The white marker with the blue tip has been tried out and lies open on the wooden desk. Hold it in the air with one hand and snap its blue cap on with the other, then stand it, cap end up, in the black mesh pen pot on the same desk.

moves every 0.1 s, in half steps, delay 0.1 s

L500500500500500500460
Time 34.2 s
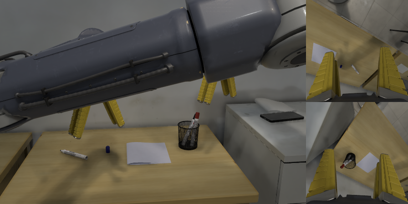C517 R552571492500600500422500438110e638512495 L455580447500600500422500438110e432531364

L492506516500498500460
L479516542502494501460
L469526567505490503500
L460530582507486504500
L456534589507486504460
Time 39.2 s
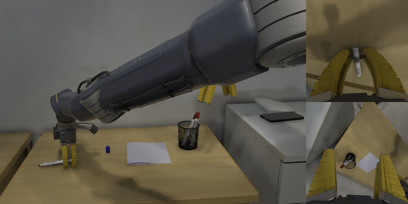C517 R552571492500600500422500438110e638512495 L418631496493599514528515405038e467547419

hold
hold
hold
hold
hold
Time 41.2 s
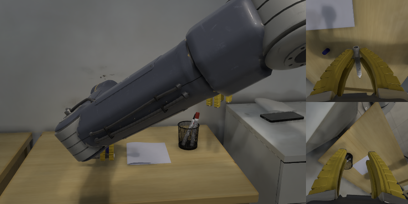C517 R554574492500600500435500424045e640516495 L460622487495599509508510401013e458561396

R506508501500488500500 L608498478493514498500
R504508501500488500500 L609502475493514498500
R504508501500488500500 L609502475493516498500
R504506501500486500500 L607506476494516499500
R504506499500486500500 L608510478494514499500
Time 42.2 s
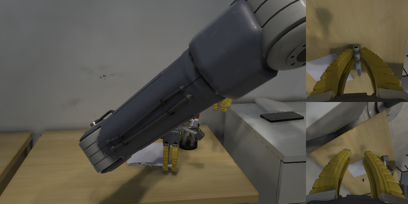C517 R557578493500600500453500412037e643521494 L514627475497600502482501402013e471570401

R502502500500496500500 L526520496498506499500
R502502500 L510516498
R500500500500498500500 L504510499500500500525
R500500500e500508498 L502506500500500500500
hold
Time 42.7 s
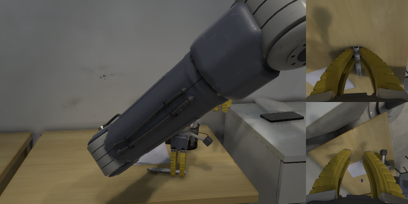C517 R557578493500600500456500410037e643522494 L517631474497600501480500402013e473572401

hold
hold
hold
hold
hold
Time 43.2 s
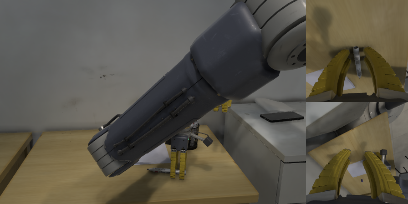C517 R557579493500600500455500410037e643522494 L517631474497600501480500402037e473573401

L500502500500500500497
hold
hold
L500488500500500500496
L498472500500500500509
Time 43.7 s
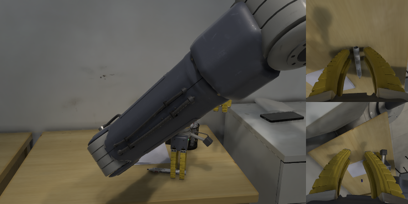C517 R557579493500600500455500410037e643522494 L517630474497600501480500402034e473572401

L489458507500504502500
R498502500 L475452516501508504500
R493504498 L466462523501510504500e488480509
L477482516
hold
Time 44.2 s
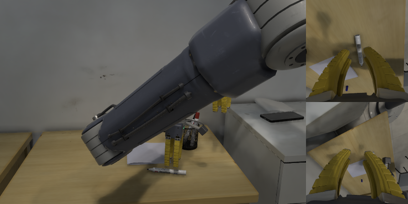C517 R556579492500600500455500410037e642523493 L512621478495600502474500403037e470567404

R500500500
R496502499 L493498504500502500500
R482508492500498500500 L470494520500506502500
R464518486500496500500 L447490536503510505500
R441530479500492500500 L429486548503514505500
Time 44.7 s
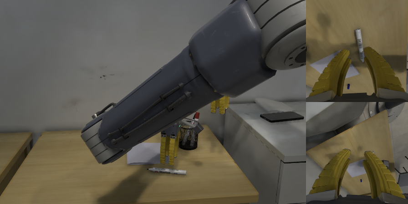C517 R552581491500600500457500410037e638524493 L506620482494600503470501405037e469565405

R427538472500490500500 L418486553504516507500
R423544469500490500500e424540473 L415488556504518507500
R423546471500490500500 L417490555504518507500
R425550473500490502500 L415492558506518507500
R428554474502490501500 L415494556506516509500
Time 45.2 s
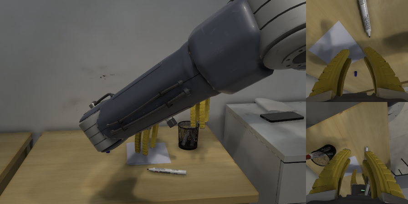C517 R532593484501600499465499406037e618533486 L484617497489599507455501411037e468560410

R430558474502490501500 L415496556506516509500
R432560475500490502500 L415498558506518509500
R439568478500490502500 L413500558504518509500
R448574480502490501500 L417504557504518509500
R457580484502490501500 L417508555506518509500
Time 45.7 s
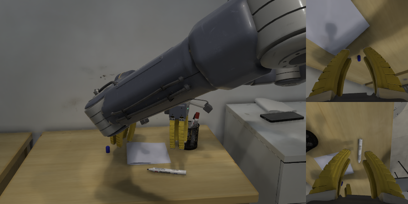C517 R515610477501600499474500403037e601544474 L462617512484598512442500419037e471553419

R469578489500490502500 L422512552506516507500
R484562494500492502500 L442514539506512507500
R496542499502494501500 L467514525504510507500
R498524500 L482514511
R498514500 L491510506
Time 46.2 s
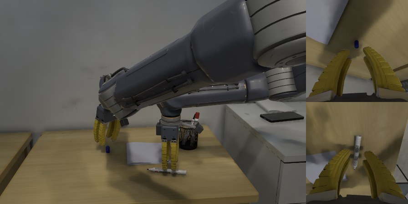C517 R511624476500600500480500402037e595551466 L448621520481597516433499425037e477547428

hold
hold
R500500502
hold
R500504502 L500504502
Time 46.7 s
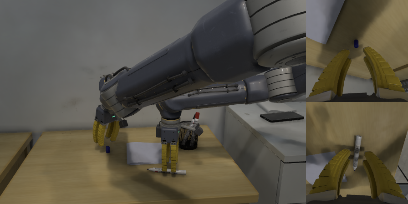C517 R510625476500600500480500402037e595552466 L448621521480597517434500425037e478547428

R499518502 L500518502
R499530502500502500500 L500530502
R498530500 L500532500
R498524500 L502524500
R498518500 L500516500
